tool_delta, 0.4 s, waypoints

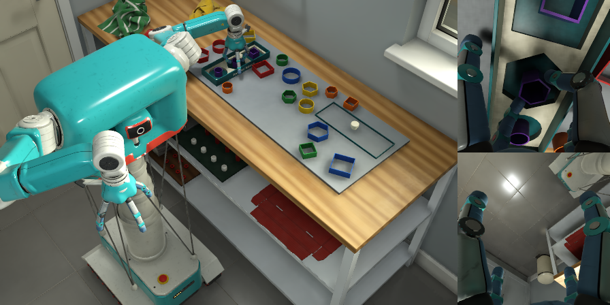R -270 1072 772, 0 100 0, 74 0 67, 126, tips 0 -73 123, 72 0 123, 0 72 123, -72 0 123. L 9 1417 1779, 3 100 -1, 99 -3 16, 37, tips 0 26 123, 78 0 121, 0 -25 123, -85 0 118. Base. Camera 1459, -1 75 67, 100 2 0

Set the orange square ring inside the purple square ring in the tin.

R500500500t500500500 L499501470500500500503t500501500i518500488m500499500r492500494 B500500500
